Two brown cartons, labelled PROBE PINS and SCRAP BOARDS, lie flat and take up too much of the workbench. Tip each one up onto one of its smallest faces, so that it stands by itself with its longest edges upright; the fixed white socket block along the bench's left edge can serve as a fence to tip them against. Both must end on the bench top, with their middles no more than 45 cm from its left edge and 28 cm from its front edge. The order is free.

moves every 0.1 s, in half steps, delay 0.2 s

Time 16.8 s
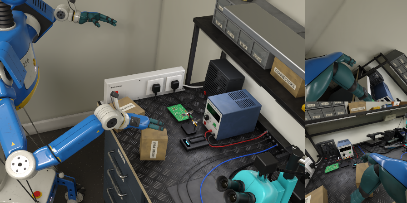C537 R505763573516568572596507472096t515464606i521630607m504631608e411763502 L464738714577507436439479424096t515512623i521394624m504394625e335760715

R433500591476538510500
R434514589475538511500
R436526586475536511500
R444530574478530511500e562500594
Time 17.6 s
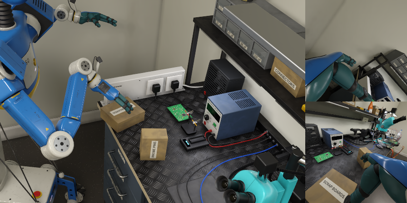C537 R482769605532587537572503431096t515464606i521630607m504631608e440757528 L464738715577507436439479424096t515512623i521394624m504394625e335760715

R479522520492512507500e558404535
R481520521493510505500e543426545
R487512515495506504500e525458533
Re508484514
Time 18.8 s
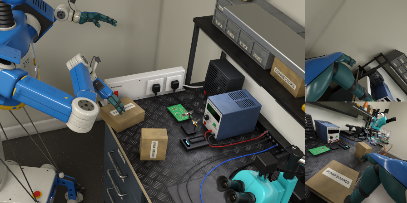C537 R477777610533591527564500423096t515464606i521630607m504631608e454734535 L464738715577507436439479424096t515512623i521394624m504394625e335760715

R516560512500502500500
R515556513e497522514
R512548511e498516512
R508532507e499510511
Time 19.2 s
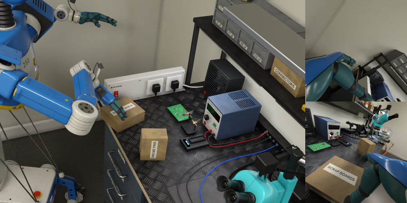C537 R481789613533591526563500422096t515464606i521630607m504631608e453740538 L464738715577508436439479424096t515512623i521394624m504394625e335760715

R505520503
R502506501
hold
hold
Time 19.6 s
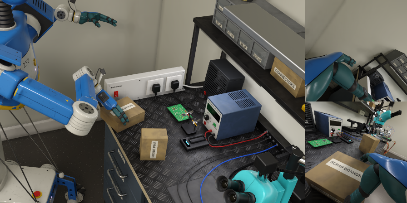C537 R482794614533591526563500422096t515464606i521630607m504631608e453741540 L464738715576507436439479424096t515512623i521394624m504394625e335760715

Rt500504505i500495505m500495505
hold
Ri500495504m500495504
Rt500503502i500494504m500494504
Rt500503502i500495504m500494504
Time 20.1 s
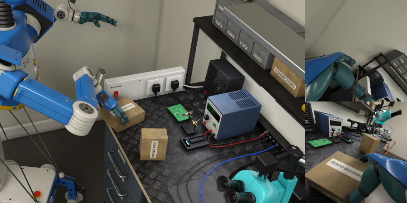C537 R482794614533591526563500422096t515468611i521625611m504626613e453741540 L464738715576507436438479424096t515512623i521394624m504394625e335760715

Rt500503502i500496503m500495504
R498498499t500503502i500501499m500496504
Rt500503502m500501500
Rt500503502
Rt500508504i500492504m500493501
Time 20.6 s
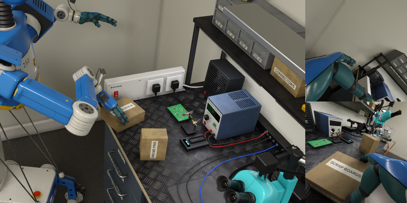C537 R482794614533591526563499422096t516473614i521623613m504622617e453741540 L464738715576507436439479424096t515512623i521394624m504394625e335760715

Rt500520509i500482508m500486504
Rt501533511i499475509m500482505
Rt501532510
Rt501533510i499477508m500483504
hold
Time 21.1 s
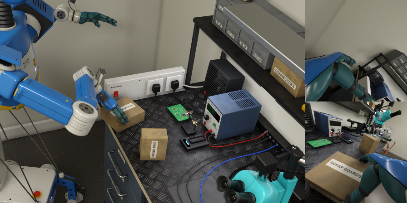C537 R482794614533591526563500422096t516476616i521619615m504619618e453741540 L464738714576507436438479424096t515512623i521394624m504394625e335760715

hold
Rm501482504
hold
R503496499498498503500
R510490499496494507500
R523486492493484508500
R532486484494472506500t500530508m501481504
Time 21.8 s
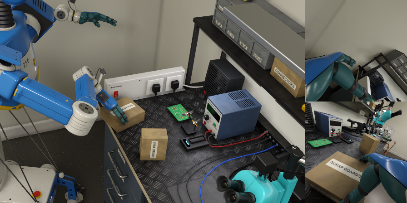C537 R483793614531591526564500423096t516477617i521619615m504619618e453740539 L464738715577507436439479424096t515512623i521394624m504394625e335760715

R538488478495464504500
R539488476498460503500
R539492476496460503500t499532507i500476507m500480504e493460448
R541490477496460503500e492456452
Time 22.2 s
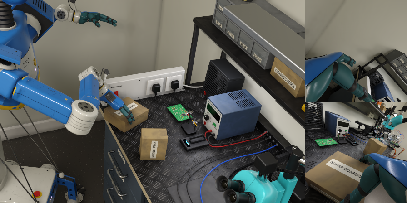C537 R489792611522594527578500437096t517478618i521617617m504617619e453733530 L464738715576507436438479424096t515512623i521394624m504394625e335760715

R540490479496462503500e491462458
R540490479497462501500e489468462
R540490479498460499500e489468466
R541490480497460501500
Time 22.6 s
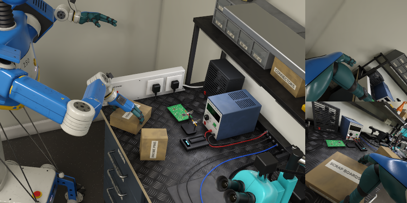C537 R497791607512595530592501461096t516477617i521616617m504616620e451726521 L464738715576507436439479424096t515512623i521394624m504394625e335760715

R540492481496462500500
R540492481497462498500
R539492483497460498500
R538492485497460501500
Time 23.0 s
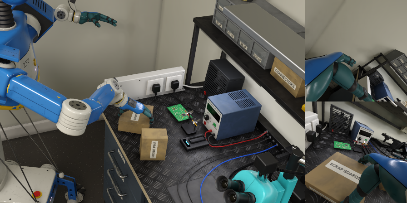C537 R506790603503596529599500489096t516477617i521615618m504616620e449720516 L464738715576507436438479424096t515512623i521394624m504394625e335760715

R541490484496462500500t499534508i500479506
R540490486497462498500e509466512
R539490488495462497500
R538490489495462497500
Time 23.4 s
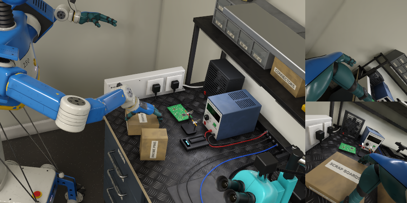C537 R514789600495596526599500517096t516477617i521615618m504616620e450714517 L464738715577507436439479424096t515512623i521394624m504394625e335759715

R536490488493462496500
R535486490493462496500
R532484493491462495500
R529484493491462492500
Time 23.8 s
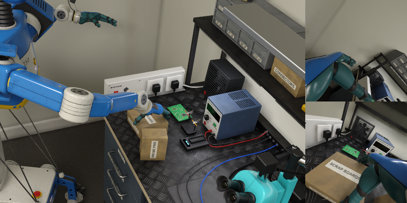C537 R522788598490597520590500543096t516477617i521615618m504616620e453710521 L464738715577507436439479424096t515512623i521394624m504394625e335759715

R523482497488464489500i499480506m501481504
R516480500483468486500
R508474507479472481500
R497472510477478476500
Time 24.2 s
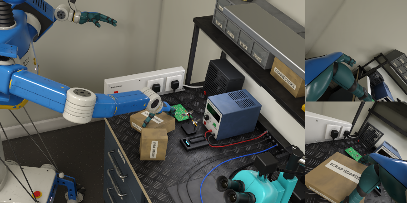C537 R528786597491599511576500564096t516477617i521615618m504616620e454714525 L464738715577508436439479424096t515512623i521394624m504394625e335759715

R484470516476484473500
R476472519475492472500
R471474523475496472500
R466476524473498471500
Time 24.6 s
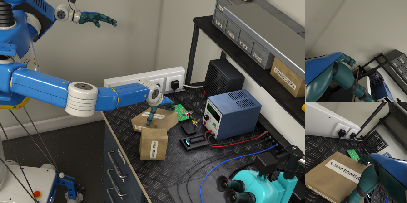C537 R528781599508599494566500575096t516477617i521615618m504616620e455705527 L464738715576507436439479424096t515512623i521394624m504394625e335759715

R465480526473500471500
R465484526473500471500
R465488526473500471500
R464492528473500471500e512496544
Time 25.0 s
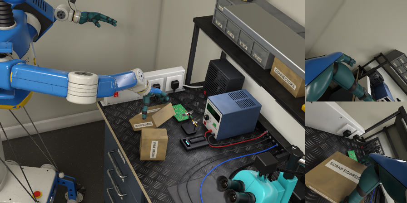C537 R523777604528593475566500575096t516477617i521616618m504616620e456699531 L464738715577507436439479424096t515512623i521394624m504394625e335759715

R465494529473500471500e513496551
R465496529473500471500e513498555
R465500529475500472500e513502562
R464504528473500471500t498534508i500481506m500480503
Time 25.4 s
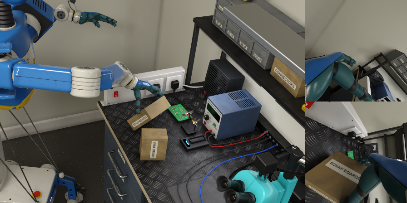C537 R516775609547579459566500575096t516477617i521615618m504616620e459698540 L464738715576508436438479424096t515512623i521394624m504394625e335760715

R464508528473500471500
R466512527473500471500
R470516525474500474500
R475518520476500477500
